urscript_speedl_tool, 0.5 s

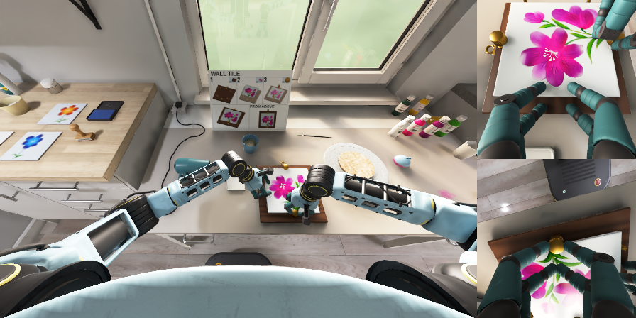R 219 602 194, 1 100 -1, -97 1 23, 18, tips 19 -17 130, 19 17 131, -19 6 127, -19 -6 127. L 108 614 282, 56 83 0, -1 0 -100, 30, tips 19 23 131, 19 -23 131, -19 -23 131, -19 23 131. Base. Head 0 55. Camera 654, 0 82 57, 100 0 0

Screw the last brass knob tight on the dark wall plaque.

speedl(in_tool([0.021, -0.033, 0.000, -0.01, 0.01, 2.08]), a=5) # right
rq_move(247) # right
set_thumb([0.000, 0.000, 0.000]) # right
set_index([0.000, 0.000, 0.000]) # right
set_middle([0.000, 0.000, 0.000]) # right
set_ring([0.000, 0.000, 0.000]) # right
speedl(in_tool([0.000, 0.000, 0.000, 0.00, 0.00, 0.00]), a=5) # left
rq_move(187) # left
set_thumb([0.000, 0.000, 0.000]) # left
set_index([0.000, 0.000, 0.000]) # left
set_middle([0.000, 0.000, 0.000]) # left
set_ring([0.000, 0.000, 0.000]) # left
set_base([0.000, 0.000, 0.000])
set_head([0.00, 0.00])
